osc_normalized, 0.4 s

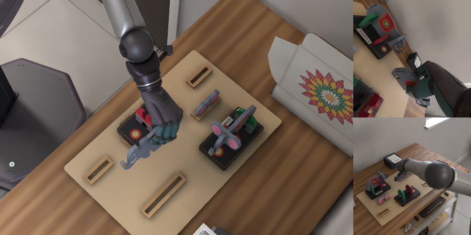R 641 -150 151, -5 -44 -90, 94 -31 11, 5, tips 17 36 124, 22 57 125, 4 55 125, -13 52 122, -28 54 110. Camera 783 -616 1318, -9 41 -91, 94 33 5

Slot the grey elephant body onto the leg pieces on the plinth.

[-0.235, 0.429, 0.110, -0.056, -0.120, 0.045, 1.00, -0.010, -0.006, 0.005, 0.000, 0.000, 0.000, 0.000, 0.000, 0.000, 0.000, 0.000, 0.000, 0.000, 0.000, 0.000]
